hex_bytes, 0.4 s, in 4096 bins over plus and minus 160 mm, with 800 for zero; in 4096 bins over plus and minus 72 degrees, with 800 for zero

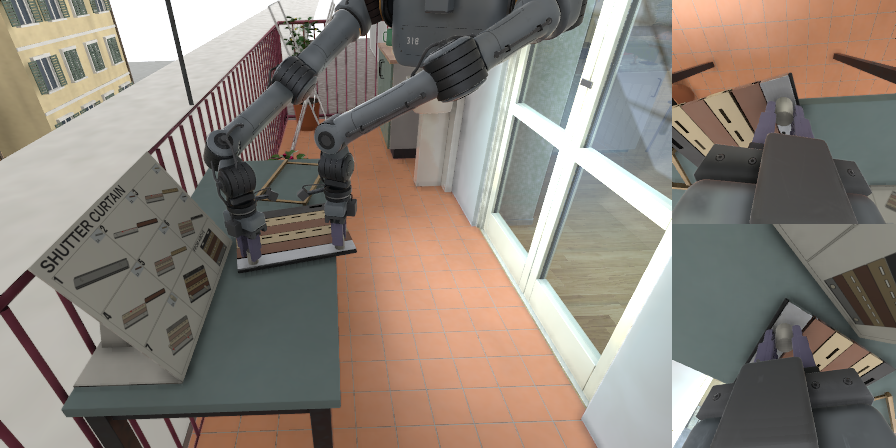R -234 593 792, 0 100 1, -83 -1 55, 25. L -9 592 851, 0 100 0, -23 0 -97, 25. Base. Camera 639, -2 54 84, 100 3 0

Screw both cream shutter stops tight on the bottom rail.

8028058008018037DBD7680280480080280A7DAD75800800800
